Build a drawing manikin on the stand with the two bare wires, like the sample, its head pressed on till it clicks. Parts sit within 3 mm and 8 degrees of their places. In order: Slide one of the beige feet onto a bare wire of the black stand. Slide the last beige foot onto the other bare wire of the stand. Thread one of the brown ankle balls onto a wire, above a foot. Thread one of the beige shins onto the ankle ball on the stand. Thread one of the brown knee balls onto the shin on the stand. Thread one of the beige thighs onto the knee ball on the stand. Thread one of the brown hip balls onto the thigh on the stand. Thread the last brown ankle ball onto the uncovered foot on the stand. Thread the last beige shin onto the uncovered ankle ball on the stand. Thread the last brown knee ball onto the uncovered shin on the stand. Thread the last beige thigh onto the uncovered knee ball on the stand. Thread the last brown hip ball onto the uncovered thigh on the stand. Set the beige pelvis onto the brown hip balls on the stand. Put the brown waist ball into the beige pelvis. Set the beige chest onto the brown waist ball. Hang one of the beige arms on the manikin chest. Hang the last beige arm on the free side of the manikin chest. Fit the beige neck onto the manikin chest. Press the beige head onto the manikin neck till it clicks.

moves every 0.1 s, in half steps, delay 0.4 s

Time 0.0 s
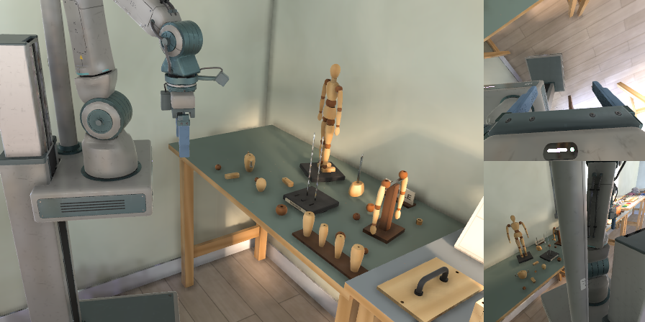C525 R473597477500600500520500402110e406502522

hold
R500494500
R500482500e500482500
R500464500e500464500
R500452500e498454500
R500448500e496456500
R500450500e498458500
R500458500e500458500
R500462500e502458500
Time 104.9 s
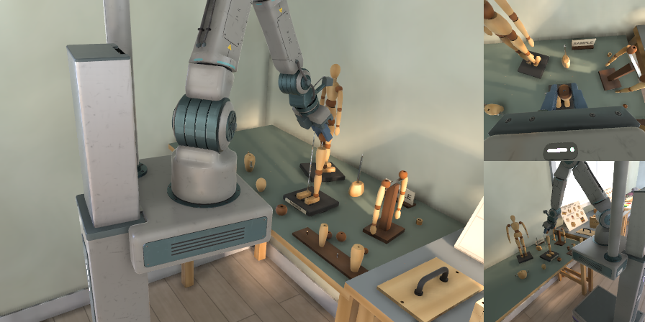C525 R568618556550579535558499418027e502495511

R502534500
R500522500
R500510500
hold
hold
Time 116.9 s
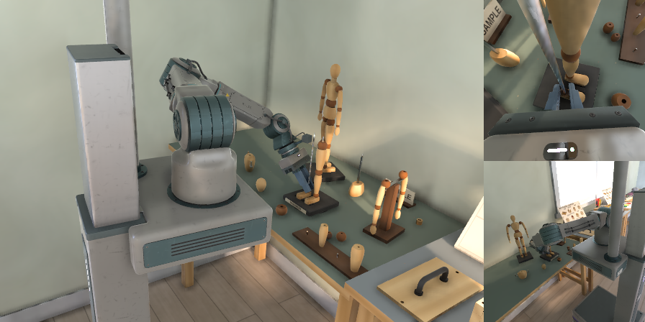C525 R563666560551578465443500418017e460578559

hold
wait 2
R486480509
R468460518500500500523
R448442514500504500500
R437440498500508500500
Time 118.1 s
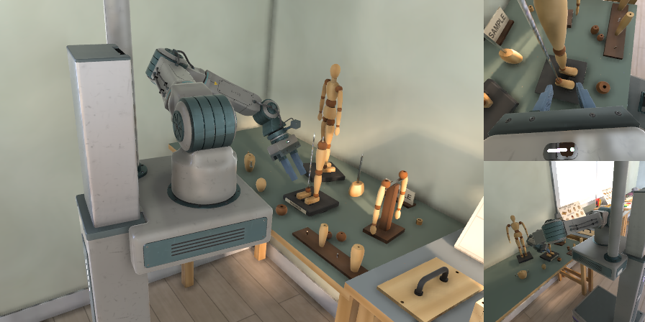C525 R552655562550579463440500420046e451571555

R505498393500522500500
R511500392500522502500
R517500393500522502500
R525500395500522500500e553492521
R534500401500522500500e571500524
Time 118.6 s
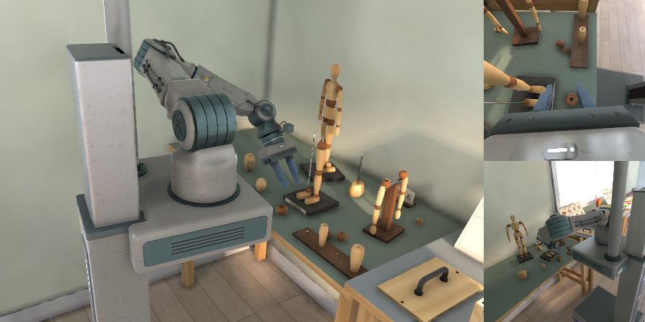C525 R545651536542579455426501433046e443564551

R554504415498520500500e594502529
R567510432500518500500e609506528
R555522450500512500500e592514520
R534528464500506500500
R516520483
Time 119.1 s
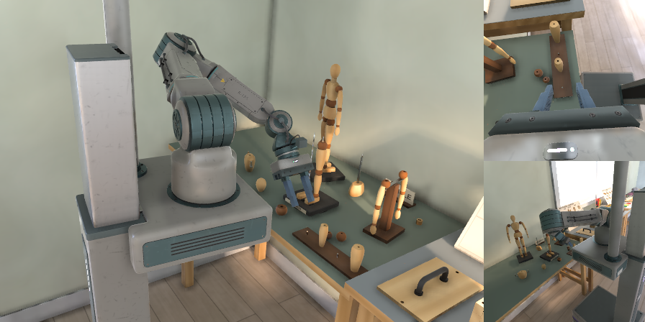C525 R553651507531579447413500450046e463560558

hold
hold
hold
hold
hold
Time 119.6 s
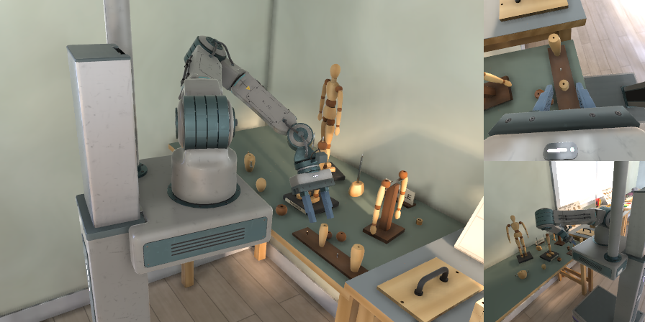C525 R562656499527579445410500456046e478563560

hold
R506518491
R512536480
R513544476498502500500
R511540478
R507524487
hold
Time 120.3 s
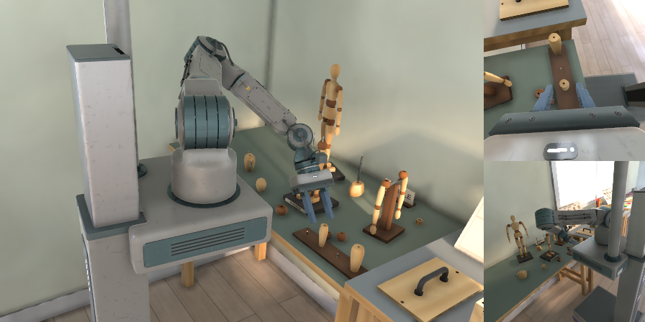C525 R562657499527579445410500456046e479563561

hold
R498498500500500500468
R500500500
R500500500
hold
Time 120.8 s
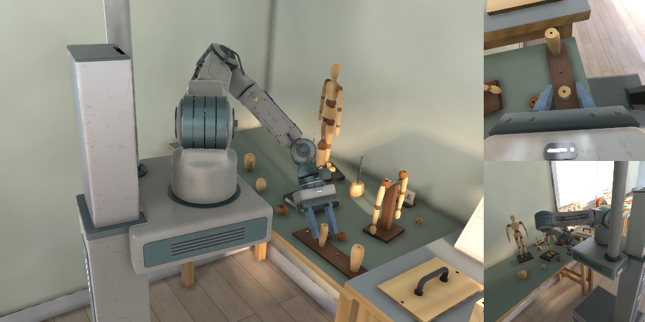C525 R565665494527578444410500456046e486568561

hold
hold
R500478500
R500454502500498500500
R500434510500496500500
R500424520500494500500e455460491
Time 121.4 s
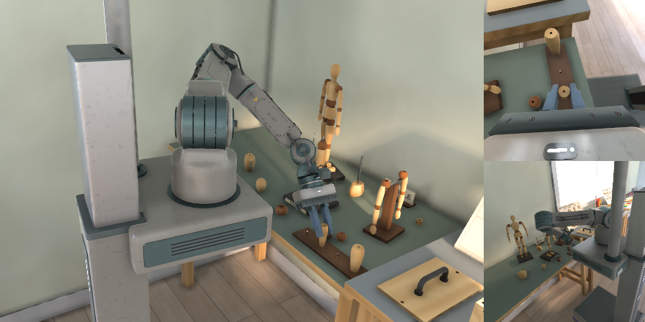C525 R564665494527578444410500456022e486568561

R500416539500488500500e437460487
R500412551500484500500
R498412559500484500500
R500414561500484500500
R499416565498482500500
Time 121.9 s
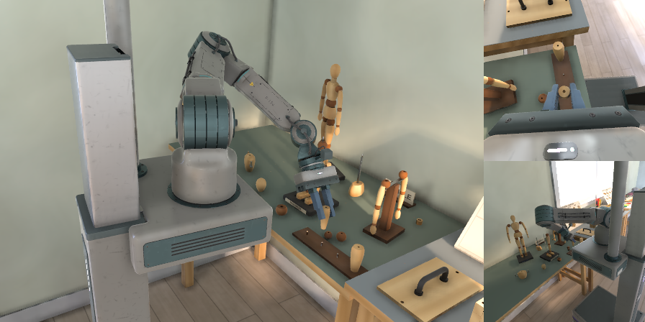C525 R564650498529579446412500453022e480559560

R500420571498480500500
R498426579500482500500
R500432584500482500500e461488482
R499440587500482500500
R498444591500482500500
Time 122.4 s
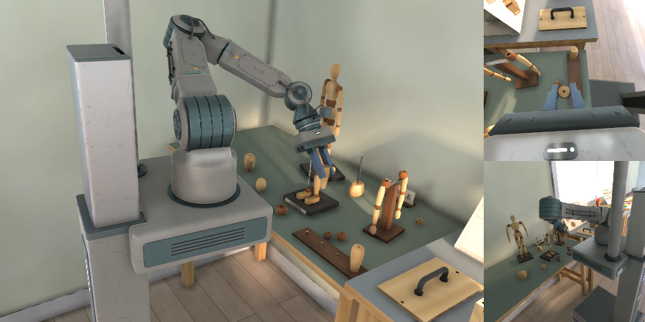C525 R564628514537579451421500439022e464548555

R497448595500482500500
R499452596500482500500
R497456595500482500500
R498460589500484500500
R499486567500488500500
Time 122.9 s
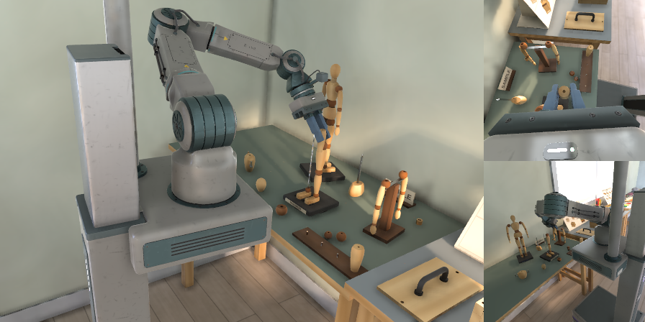C525 R564611537545579458432500427022e454544550

R500512543500492500500e502516509
R500516518e500518508
R501506506e500506502
Re500500500
R500500498
